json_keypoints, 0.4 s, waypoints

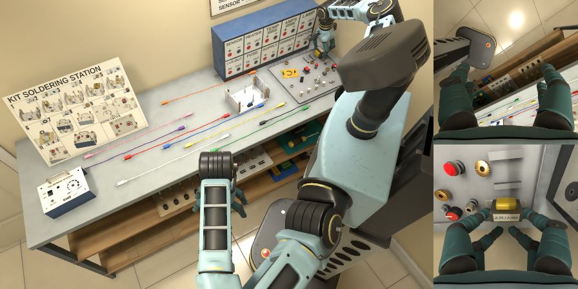R 257 -731 42, -13 -16 -98, 78 -63 0, 47, tips 18 -31 131, 19 33 131, -19 12 131, -19 -12 131. L 298 243 217, 0 1 -100, 94 35 1, 112, tips 19 66 131, 19 -66 131, -19 -66 131, -19 66 131. Base. Camera 137 479 963, 29 -46 -84, -88 -47 -5
{"right": {"points": [272.3, -711.8, 159.4, 231.0, -710.3, 41.9, 283.0, -752.5, 42.2], "thumb": [18.3, -30.6, 130.6], "index": [18.6, 32.6, 131.2], "middle": [-18.6, 12.3, 131.2], "ring": [-18.6, -12.3, 131.2]}, "left": {"points": [297.4, 242.4, 336.5, 359.7, 265.9, 216.9, 236.2, 220.2, 216.2], "thumb": [18.6, 66.1, 131.1], "index": [18.6, -66.1, 131.0], "middle": [-18.6, -66.1, 131.0], "ring": [-18.6, 66.1, 131.0]}, "base": [0.0, 0.0, 0.000]}

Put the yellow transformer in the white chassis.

{"right": {"points": [272.3, -711.8, 159.5, 237.5, -715.7, 42.0, 276.4, -747.2, 42.2], "thumb": [18.3, -21.6, 129.6], "index": [18.6, 17.6, 128.2], "middle": [-18.6, -4.4, 125.2], "ring": [-18.6, 4.5, 125.2]}, "left": {"points": [297.3, 242.8, 336.5, 359.6, 266.1, 216.8, 236.1, 220.4, 216.2]}}
